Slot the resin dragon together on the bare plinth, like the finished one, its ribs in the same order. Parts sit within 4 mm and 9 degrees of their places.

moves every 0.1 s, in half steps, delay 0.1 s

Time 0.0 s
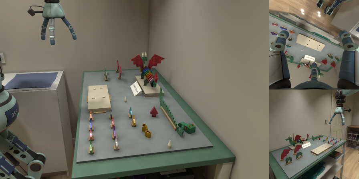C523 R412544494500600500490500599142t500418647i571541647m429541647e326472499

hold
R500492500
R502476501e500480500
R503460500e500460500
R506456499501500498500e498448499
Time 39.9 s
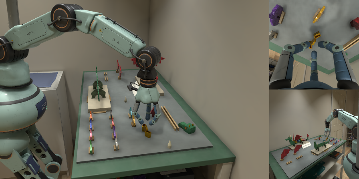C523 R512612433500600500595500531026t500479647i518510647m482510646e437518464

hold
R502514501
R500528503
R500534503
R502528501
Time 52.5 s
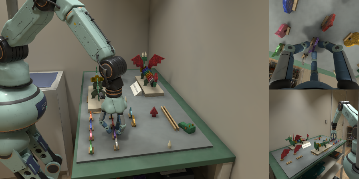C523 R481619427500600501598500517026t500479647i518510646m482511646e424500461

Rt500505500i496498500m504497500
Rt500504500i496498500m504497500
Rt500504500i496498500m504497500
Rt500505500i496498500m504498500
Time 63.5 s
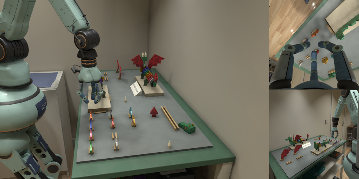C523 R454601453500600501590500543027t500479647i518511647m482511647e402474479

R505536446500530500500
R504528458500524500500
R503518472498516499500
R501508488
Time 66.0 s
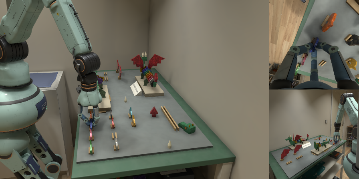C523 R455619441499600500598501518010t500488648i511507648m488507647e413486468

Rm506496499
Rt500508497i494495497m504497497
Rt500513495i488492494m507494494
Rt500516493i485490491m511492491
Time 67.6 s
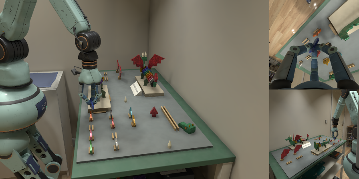C523 R454600455498600499586502551003t500489647i506506645m493505645e403475479

R496458559500462503500i493489494
R495466564500462503500
R495472564500462500500
R495480568500462500500i494489494m506489494
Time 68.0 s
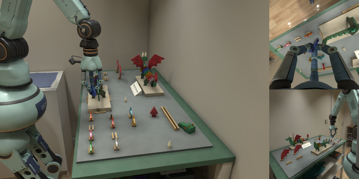C523 R453592468498600498569503573003t500489647i506505645m493505645e395470487

R494488572499464502500
R495494574499464502500
R494498575502462501500
R494500575502462501500t500515492i494488494m505489495
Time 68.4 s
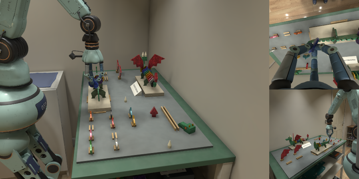C523 R452589483498600496545504589003t500488647i506505645m493505645e390467493

R493502577500464500500
R493506577500464500500
R493506577500462500500
R496508576500462500500
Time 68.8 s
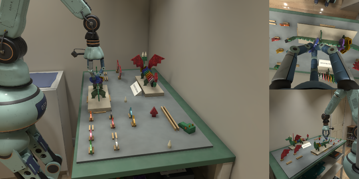C523 R450590500499600495519505598003t500488647i506505645m493505645e389467497

R494510575500464500500i495488495
R494512572502466501500
R494510565502468501500
R497506548500476500500
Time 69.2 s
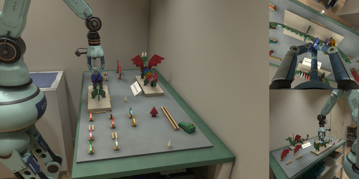C523 R449592516500600495492505600003t500488647i506505645m493505645e390468502

R497504530500484500500
R499502514
R499502504
hold
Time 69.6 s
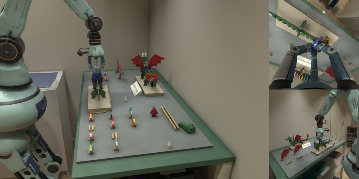C523 R449593522501600494482506598003t500488647i506505645m493505645e391468505

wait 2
R500506500500498500500
R499512502498496499500
R499514502
R499514502
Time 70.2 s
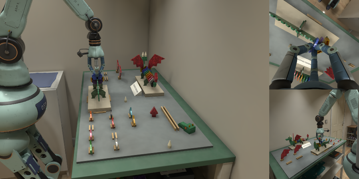C523 R449594522501600494480506598003t500488647i506505645m493505645e392469505

R500516500
R500518500
R500518500
R500518500
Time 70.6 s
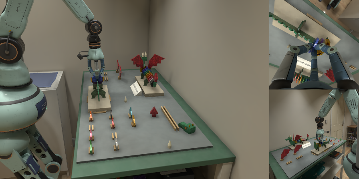C523 R449598522501600494480506598003t500488647i506505645m493505645e394470506

R500512500
hold
Rt499516491i496488494
hold
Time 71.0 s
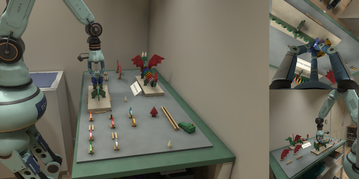C523 R449600522501600494480506598003t500488647i506505645m493505645e396471507

hold
Rt500508496i497495498m502495498
Rt500500501i500500501m500500501
Rt500498500i502501500m498501500
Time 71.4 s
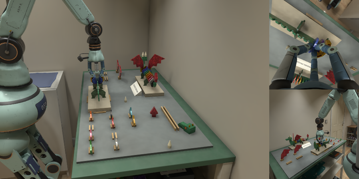C523 R449600522502600494480506598003t500488647i506505645m493505645e396471507

Rt500496500i504502500m496502500
Rt500495499i507503500m494503500
Rt500496499i508503501m492504501
Rt500498499i508504501m492504501
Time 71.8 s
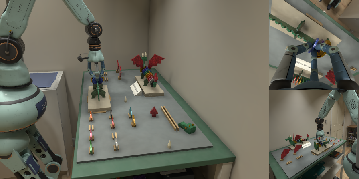C523 R449600522501600494480506598010t500484648i509506645m490506645e396471507

Ri507503502m493504502
R502492501t500501500i505503502m494504502
R502476501
R499462502i499500501m500502501
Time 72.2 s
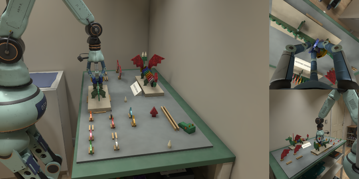C523 R449599522501600494480506598023t500482647i518509647m482509646e395470507

R496456505503500500500i497499500m503499500
R497468510507502500500m504498499
R498488516509502502500i498499499
R498504513509502502500
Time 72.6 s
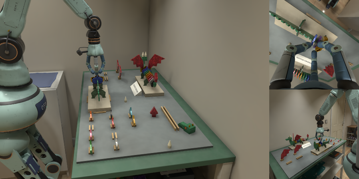C523 R448591523502600496481504598021t500482647i516509647m483510647e390468505

R500514507
R499518502
R500522500
R500518500
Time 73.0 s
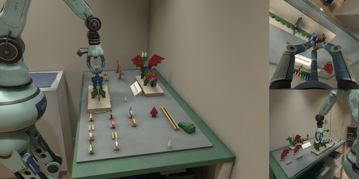C523 R448593525501600500482500598019t500483646i515509646m485509646e391468505

hold
Rt500498501
hold
Rt500497501
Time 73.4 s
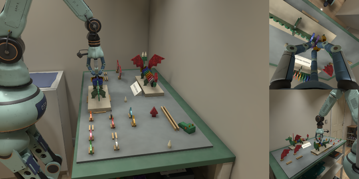C523 R448595525501600500482500598019t500484646i515509646m485509646e392469505

hold
hold
R505492496500504500500t500493501i503502500m497501500
R510482490500508500500t500492501
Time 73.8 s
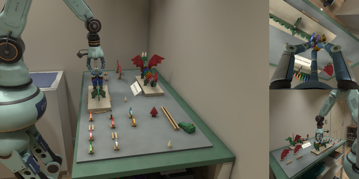C523 R448595525501600500482500598019t500483646i515509646m485509646e392469505

R522480474500518500500t500496500
R534486458502528501500t500501500m499501500
R541490451502534501500
R541490448500536500500
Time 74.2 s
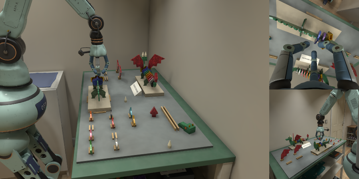C523 R454591519501600501498499600027t500478647i518511647m482510646e392468503

R544490448498538499500
R542492446498536499500
R542496446500536500500
R545496446500538500500
